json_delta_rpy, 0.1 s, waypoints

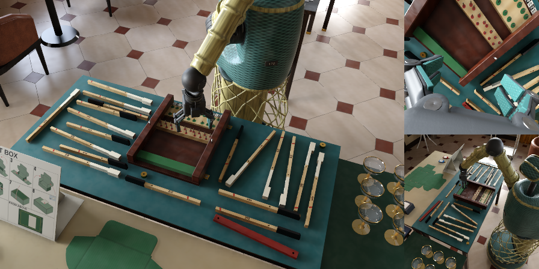R 545 -415 1010, 0 0 -100, 0 100 0, 112. Base. Camera 1549 -565 2050, -67 12 -73, 16 99 2

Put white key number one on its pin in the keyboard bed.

{"arm": {"position": {"x": 1.2, "y": 0.3, "z": 0.1}}, "base": {"forward": 0.0, "left": 0.0, "turn_left": -3.1}}
